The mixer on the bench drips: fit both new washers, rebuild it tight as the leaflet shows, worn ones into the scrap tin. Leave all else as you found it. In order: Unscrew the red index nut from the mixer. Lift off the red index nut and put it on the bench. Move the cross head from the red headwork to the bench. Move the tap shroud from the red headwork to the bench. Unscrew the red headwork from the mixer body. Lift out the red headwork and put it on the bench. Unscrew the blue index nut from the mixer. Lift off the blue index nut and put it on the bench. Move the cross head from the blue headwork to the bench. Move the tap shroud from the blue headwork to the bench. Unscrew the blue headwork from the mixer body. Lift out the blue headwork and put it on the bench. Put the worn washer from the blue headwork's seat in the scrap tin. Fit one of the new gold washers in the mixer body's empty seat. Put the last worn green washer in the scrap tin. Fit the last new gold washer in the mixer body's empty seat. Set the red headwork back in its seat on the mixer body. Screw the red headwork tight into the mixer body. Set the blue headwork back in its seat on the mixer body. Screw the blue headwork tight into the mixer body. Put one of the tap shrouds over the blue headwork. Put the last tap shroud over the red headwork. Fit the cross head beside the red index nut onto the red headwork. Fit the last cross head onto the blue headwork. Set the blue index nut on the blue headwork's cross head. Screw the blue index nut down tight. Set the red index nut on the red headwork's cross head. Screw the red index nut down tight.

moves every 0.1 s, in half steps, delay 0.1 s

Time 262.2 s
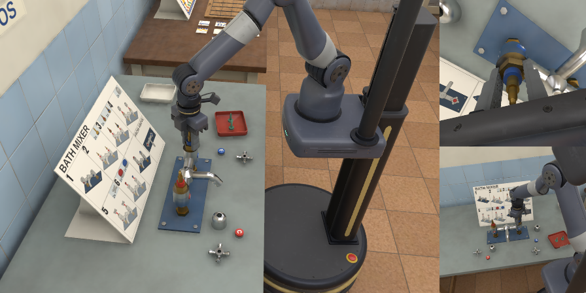C541 R477700478500600500567500426029e535586506

R501498503500502500500
hold
R501498503499500502516
hold
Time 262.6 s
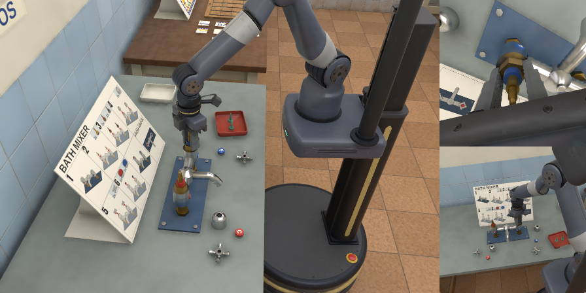C541 R477700478500600500562500422029e535586506

R501498503500500500500
hold
R502500501500494500500
R502500501500464500500
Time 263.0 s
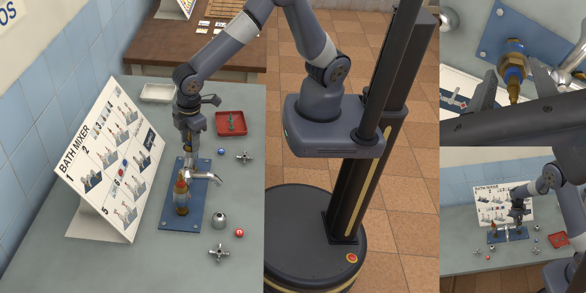C541 R477700478500600500563500423045e535586506

R504498502500432500500
R501498503500406500500
R501498503500390500500
R502498501500386500500
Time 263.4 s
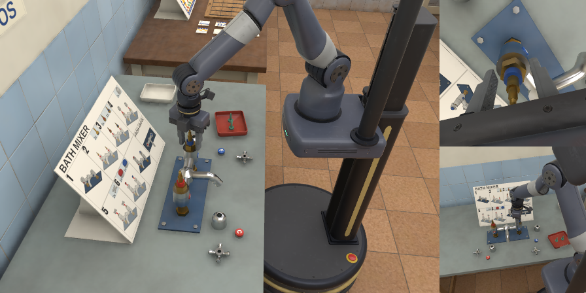C541 R477700478500600500594500466045e535586506

R502498501500384500500
R502498501500382500500
R501500503500382500500
R501498503500382500500
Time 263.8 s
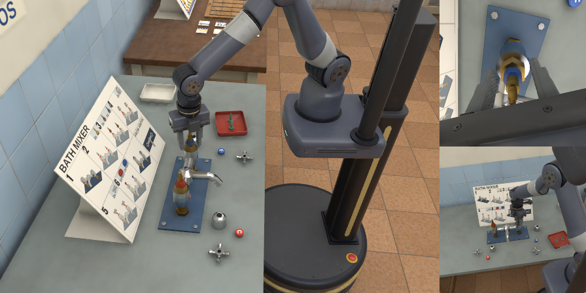C541 R477700478500600500581500559045e535586506

R501498503500382500500
R502498501500382500500
R502500501500384500500
R502500501500384500500
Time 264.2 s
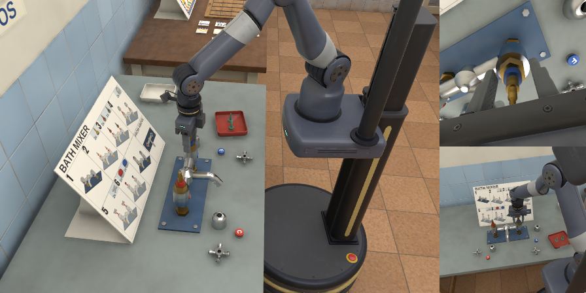C541 R477700477500600500506500600045e535586506

R503498504500384500500
R503498504500384500500
R501498503500384500500
R502498501500384500500
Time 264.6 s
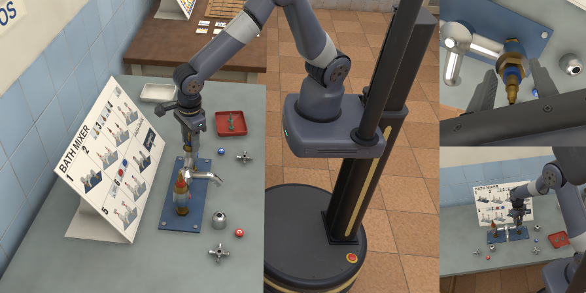C541 R477700478500600500427500569045e535586506

R502498501500384500500
R502498501500382500500
R501500503502384501500
R501500503502382501500
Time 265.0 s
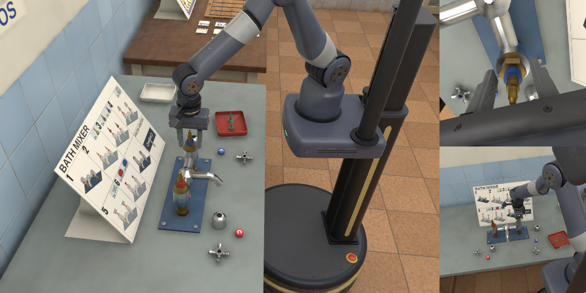C541 R478700478500600500400500499045e535586506

R502498501500384500500
R502498501500390500500
R501498503500400500500
R501498503500422500500
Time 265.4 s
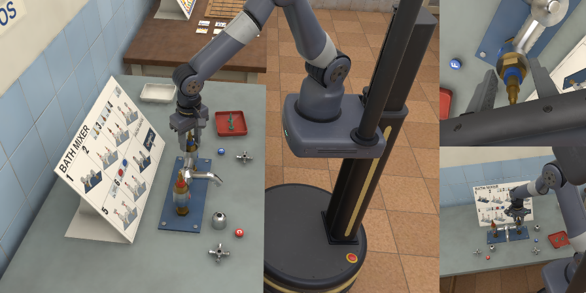C541 R478700478500600501440501420045e535586506

R501498503500446500460
R502498501499472502460
R502498501499490502460
R501498503500498500466
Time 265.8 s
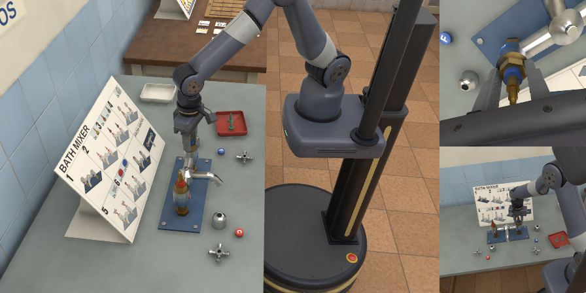C541 R477700477500600500463500407030e535586506

hold
hold
R501498503500506500500
R501500503500532500500
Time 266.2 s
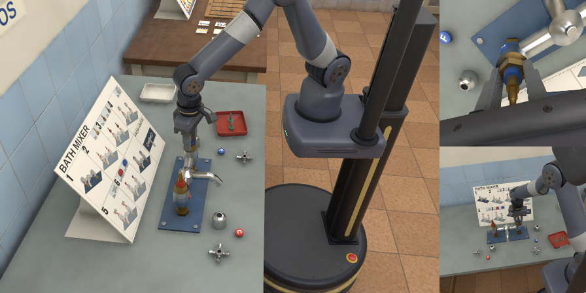C541 R477700478500600500462500408029e535586506

R501500503500560500500
R501500503498586499500
R501500503498602499500
R501500503498610499500
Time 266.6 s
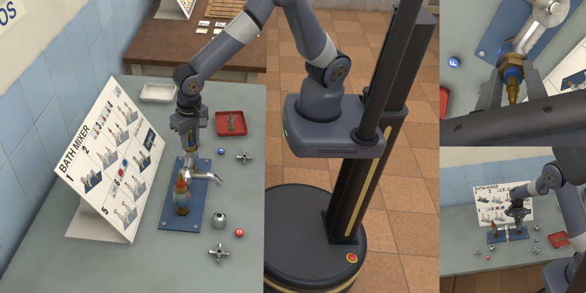C541 R477700478500600500417500445029e535586506

R501500503498610499500
R501500503498612499500
R501500503497612501500
R501500503497614501500
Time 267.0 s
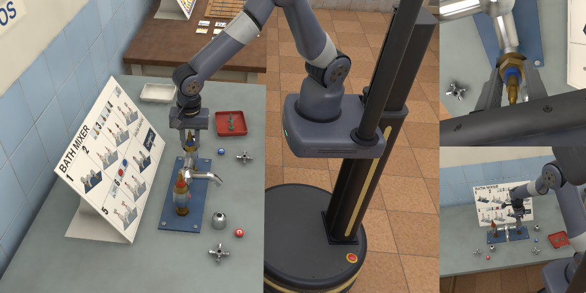C541 R477700478500600501403500524029e535586506

R501500503497614501500
R501500503497612501500
R501500503499612502500
R501500503499612502500
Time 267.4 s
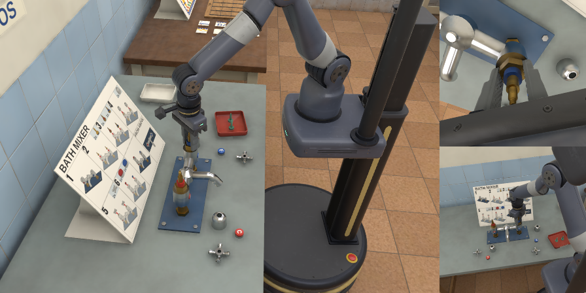C541 R477700478501600500445500583029e535586506

R501500503499612502500
R501500503499612502500
R501500503499614502500
R501500503499612502500
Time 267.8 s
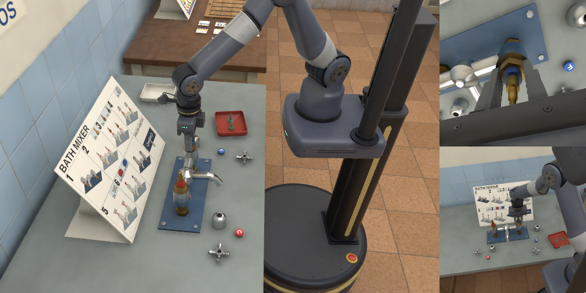C541 R477700477501600500535500594029e535586506

R501500503499612502500
R501500503499608502500
R501500503501598503500
R501500503501576503500
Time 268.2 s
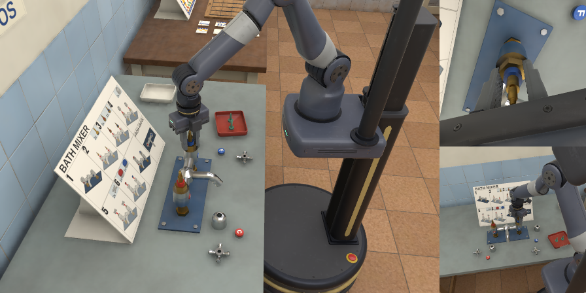C541 R477701477501600500591500542029e535586506

R501498503499552502500
R502498501500532500500
R501498503500516500500
hold
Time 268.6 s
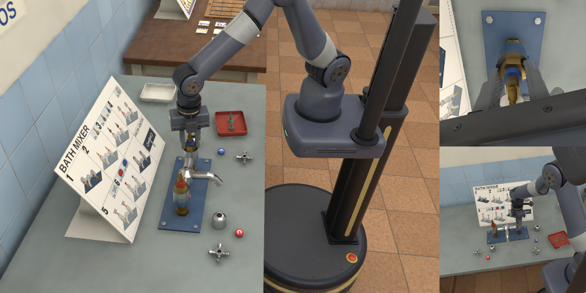C541 R477701478500600500598500522032e535586506

hold
R502498501500508500515
hold
hold
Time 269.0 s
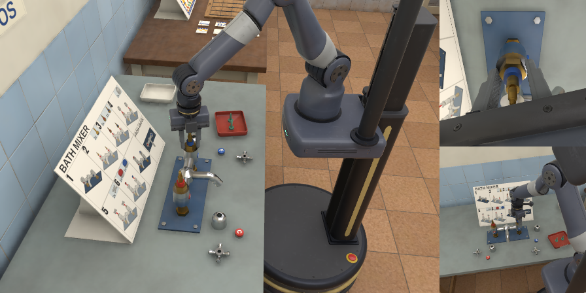C541 R477700478500600500598500520040e535586506

R501500503
R501486503
R503464504
R502440501
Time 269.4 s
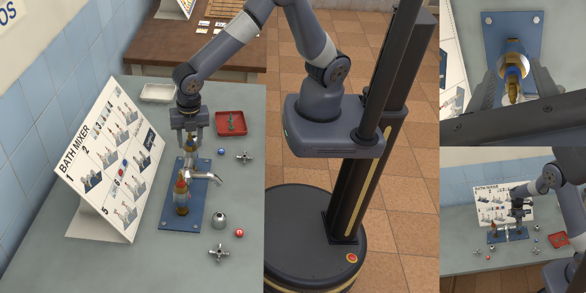C541 R477699478500600500598500518047e535585506

R502424501
R502424505500500500513
R502436514
R502468530
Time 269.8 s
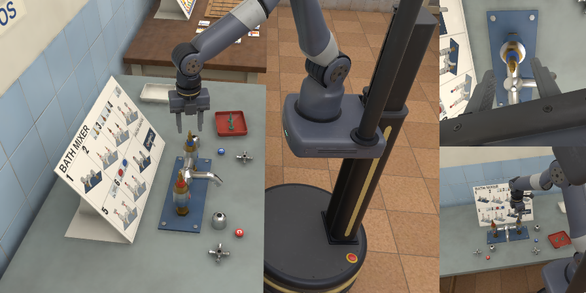C541 R477682479500600500598500518057e543579510

R501504550
R500540568500476500500
R499564579500436500500
R500578581500406500500
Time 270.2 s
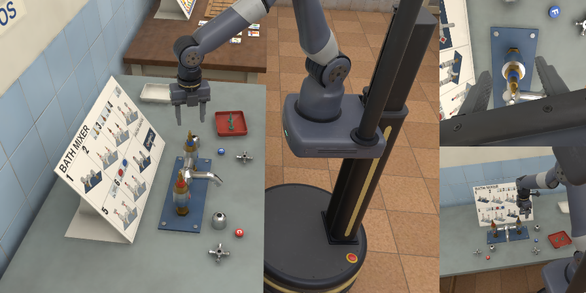C541 R478687489500600500595500531060e543579514

R501582580500394500500
R500582572502394501500
R501580564502398501500
R501570550500416500500
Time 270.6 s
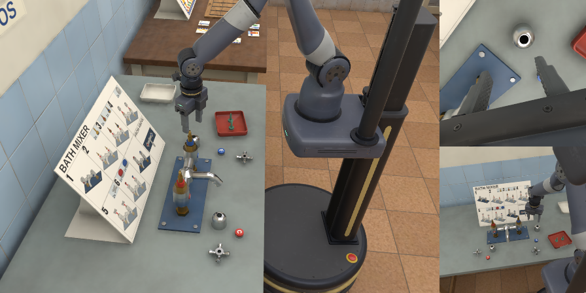C541 R478707507500600500539500592060e532584519

R503552533500438500500
R502530517502462501500
R501512507
hold
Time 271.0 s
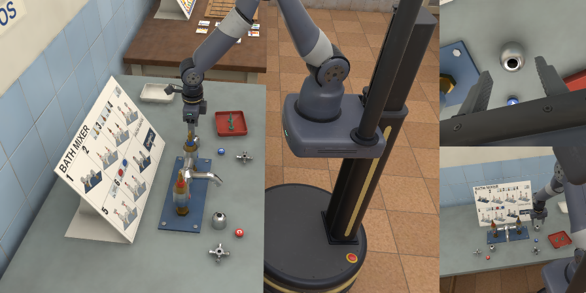C541 R478715512500600500509500600060e528588520

R502498501
hold
R502508501
R502528501
R502542501
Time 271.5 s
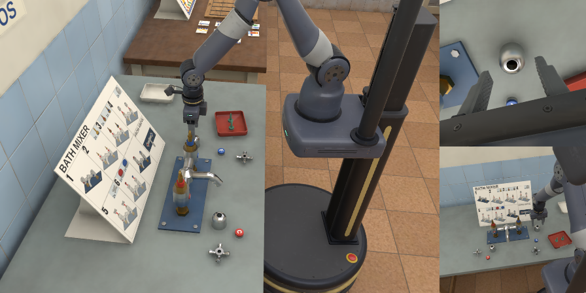C541 R478717512500600500509500600060e526589520

R500544500
R500538500
R502530501
R502518501
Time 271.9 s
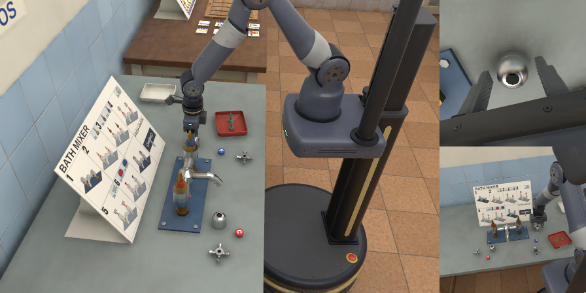C541 R478726511500600501509499600060e520594519

hold
hold
R502498501499500502460
R502498501497500501460
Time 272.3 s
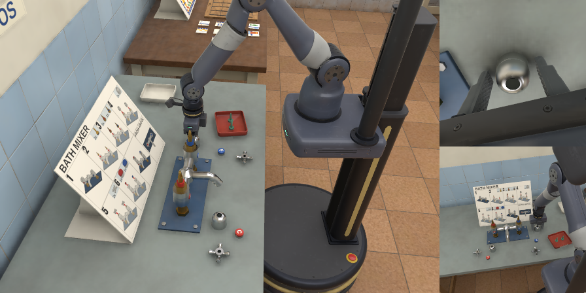C541 R478727511500600500509500600060e520595519

R501498503498500499460
R501498503500500500460
R502500501500500500460
R503500499500500500490
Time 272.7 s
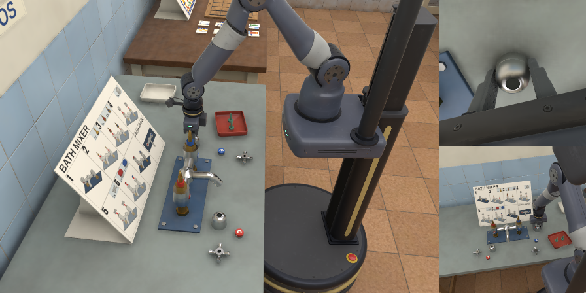C541 R478727511500600500510500600042e520595519

R502500501500500500490
R502500501500500500490
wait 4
R502476501
R502448501
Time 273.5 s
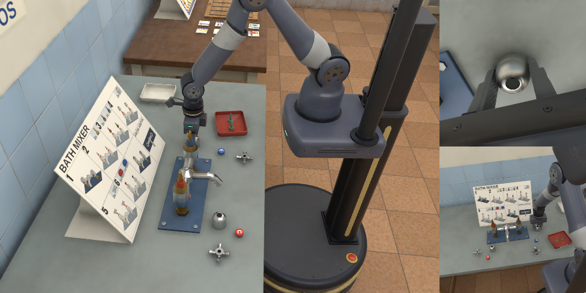C541 R478727511500600500509500600042e521594519

R502418496
R503402490
R501392480
R501390471
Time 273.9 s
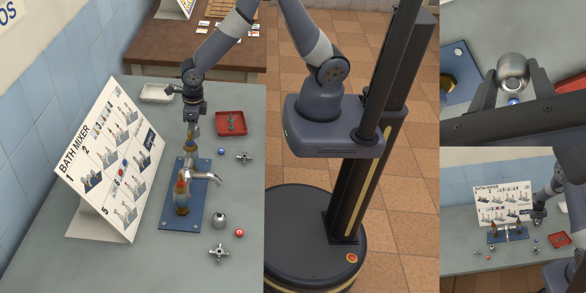C541 R478712510500600500509500600042e530586520

R502394458
R503400447
R503410434
R502424422
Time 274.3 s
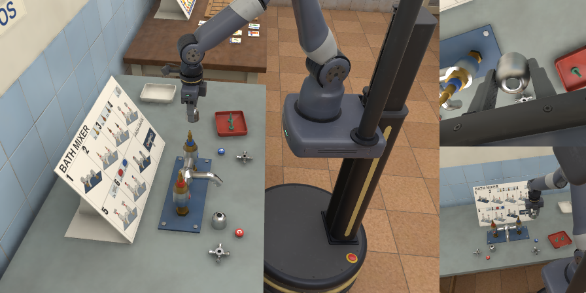C541 R478689502500600500510500600042e542578519

R502446411
R501472408
R501510433
R500540462
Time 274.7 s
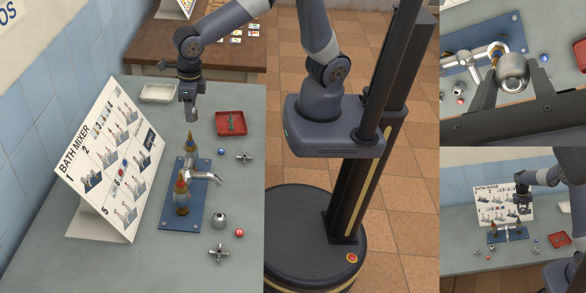C541 R478677483500600500510500600042e546577513

R499560484
R502566496
R501554503
R501536503
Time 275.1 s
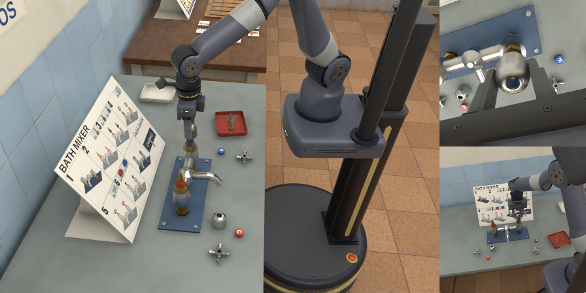C541 R478690477500600500509500600042e539582508

R503520504
hold
hold
hold
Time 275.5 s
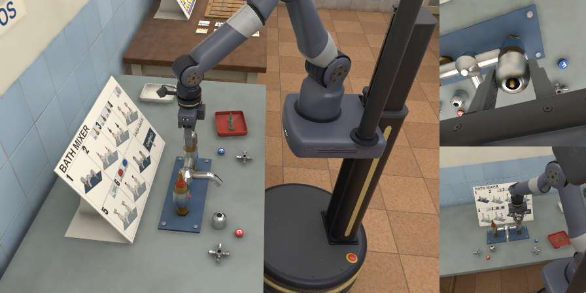C541 R478694478500600500509500600042e538583507

R500502500
R499508502
R499514502
R501516503
R502516501
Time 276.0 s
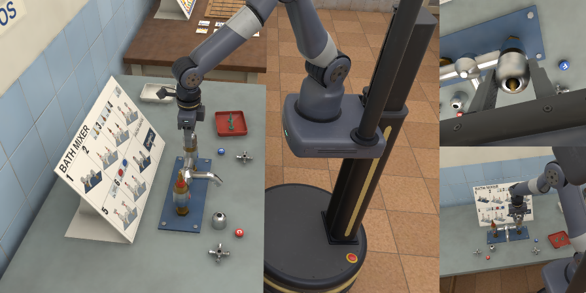C541 R477696478500600500509500600042e536584507

R502514501
R502512501
R501510503
R501506503
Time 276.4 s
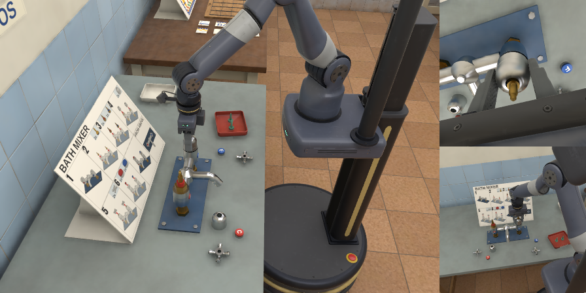C541 R477699477500600500509500600042e535585506

hold
hold
R503502504500500500516
hold
hold
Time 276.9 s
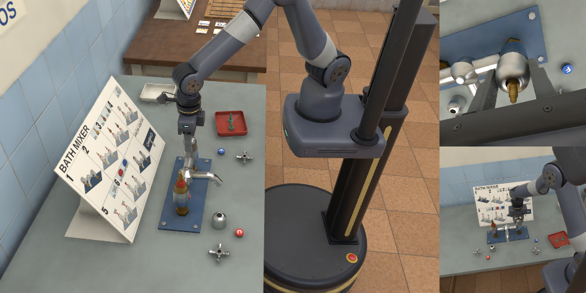C541 R477700477500600500509500600043e535585506

R502500501
hold
hold
R501484503
R501460503
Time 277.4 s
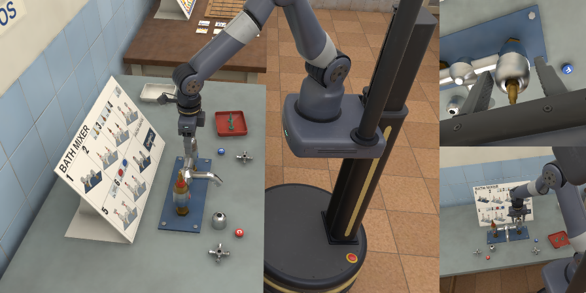C541 R477700477500600500509500600058e535586506

R501436503
R502420501
R506422492500500500503
R515436476
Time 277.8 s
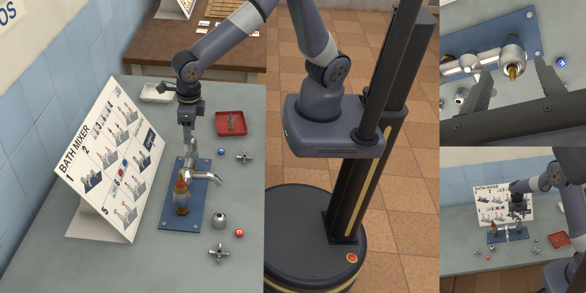C541 R477688477500600500509500600058e540581509

R526462450
R539492421
R547516402
R548532401
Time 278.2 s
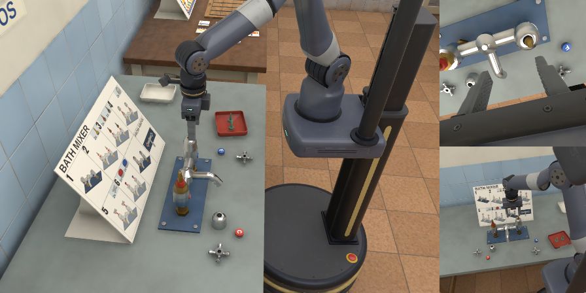C541 R483680464500600500509500600061e545580503

R546542404
R545552406
R544562412
R541570418
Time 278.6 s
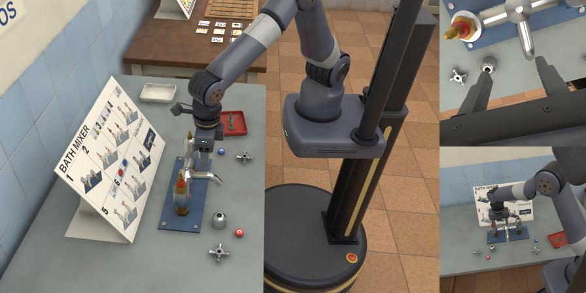C541 R492689445500600501509499600061e545585493

R535578428
R527584444
R519578465
R509562482
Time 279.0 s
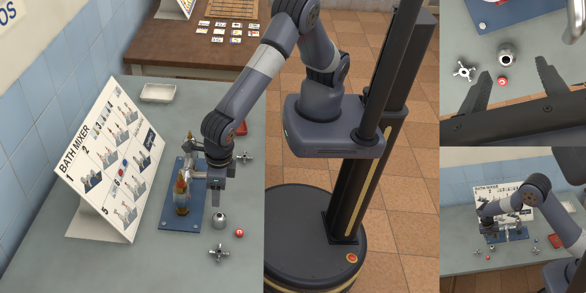C541 R500708428500600501509499600061e542597478

R503536495
R503514499
R502502501
hold
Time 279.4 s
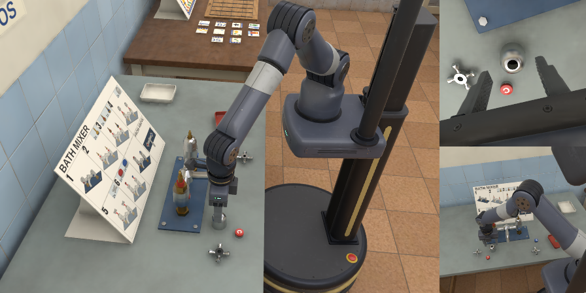C541 R500715426500600500510500600061e541600476

hold
R501518503
R501536503
R501544503
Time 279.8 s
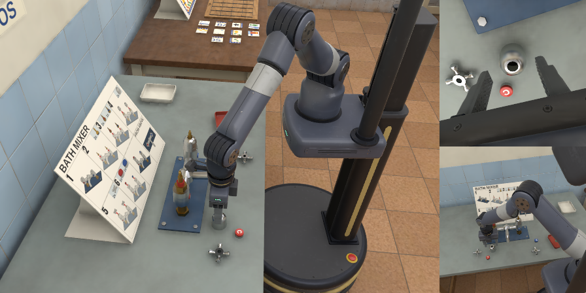C541 R500719427500600500509500600061e540602475

R502542501
R502534501
R502524501
hold
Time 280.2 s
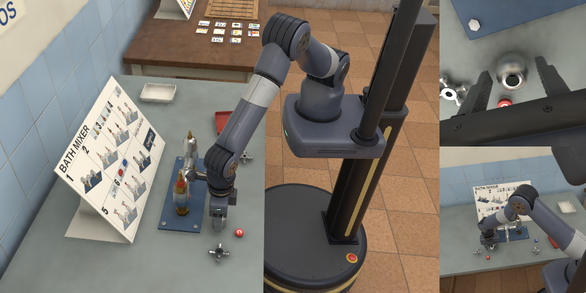C541 R500727427500600500509500600061e538607472

R499502502
hold
R501498503500500500460
R502498501500500500460
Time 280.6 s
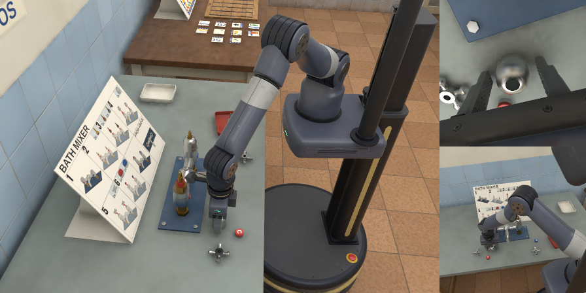C541 R500727427500600500509500600057e537607472

R502498501500500500460
R502498501500500500460
R501498503500500500490
R501498503500500500490
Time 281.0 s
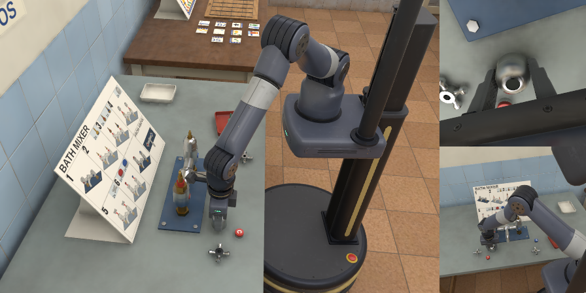C541 R500727427500600500509500600042e537607472

R501498503500500500490
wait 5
R500476500
R499450502
R498422504
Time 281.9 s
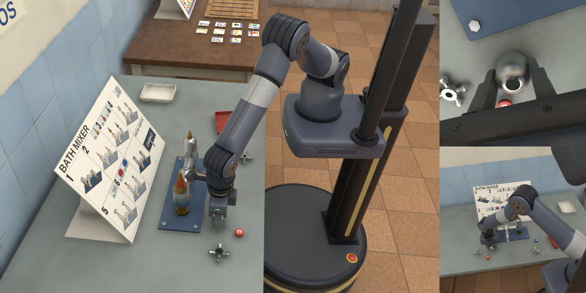C541 R500724426500600500509500600042e538606472

R495406504
R488394505
R480390508
R471392512500500500500
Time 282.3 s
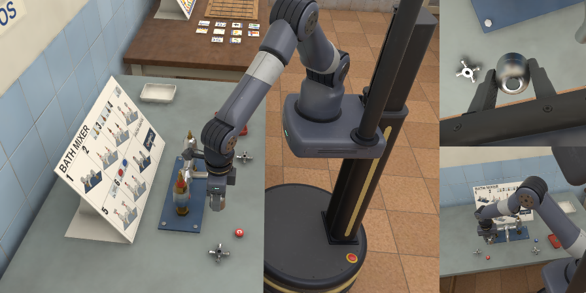C541 R497701427500600500509500600042e543594481

R462398516
R449406520
R434418522
R423444525
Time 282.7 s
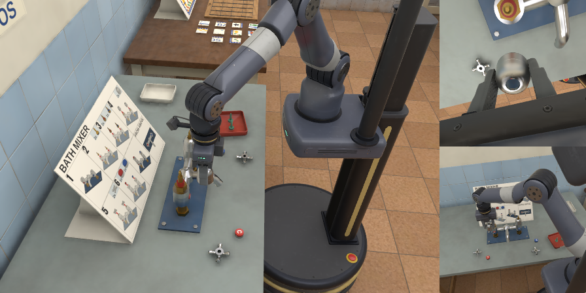C541 R488682430500600500509500600042e543590486

R423474525
R441512521
R467542512
R488558505
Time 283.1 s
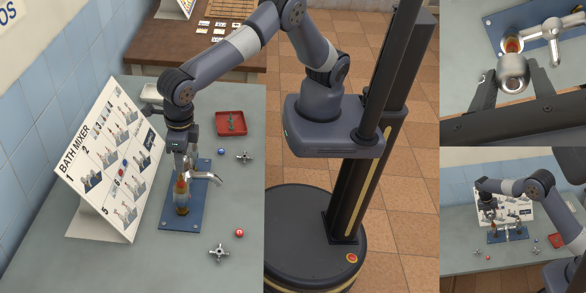C541 R474682435500600500509500600042e535595487

R498562504
R502552501
R504538502
R502516501
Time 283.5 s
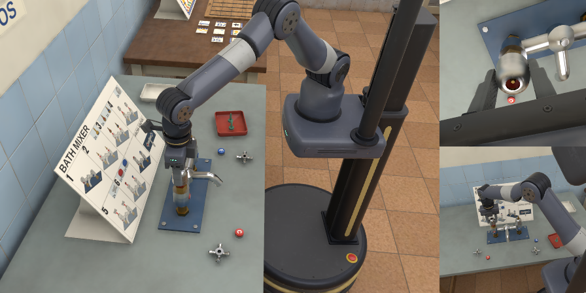C541 R473693435500600500509500600042e532599485

hold
hold
R503498504
hold
hold
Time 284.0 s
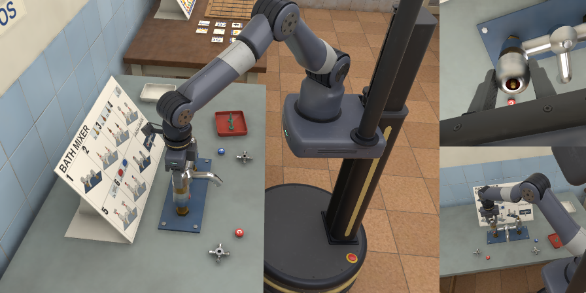C541 R473694435500600500509500600042e532599485

R502502501
R502508501
R504514502
R503516504
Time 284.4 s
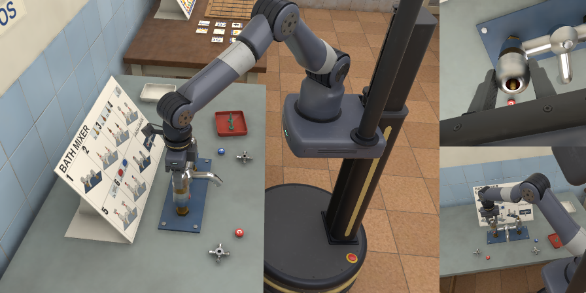C541 R473695435500600500509500600042e532600485

R501514503
R500514500
R502512501
R502510501
